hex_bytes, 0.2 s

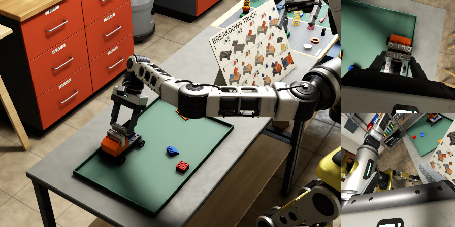R 411 819 1508, -38 48 -79, -71 40 58, 110. L -168 1047 1249, -28 88 -39, -80 0 60, 63. Base. Camera 1989, -1 62 78, 100 1 0

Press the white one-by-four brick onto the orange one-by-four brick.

8008008008008008000007F08058148008008008C5800800800
